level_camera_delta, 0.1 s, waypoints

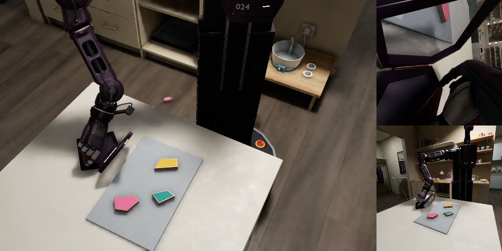R -287 832 585, -53 85 -4, 7 0 -100, 38, tips 13 6 104, 13 75 105, 5 37 55, -8 35 49, -18 34 45. Base. Camera 855, 0 77 64, 100 0 0

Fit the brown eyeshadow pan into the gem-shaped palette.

R500500500500501500485t501502500i500497500m500500500r500499501l500500500 B500499500
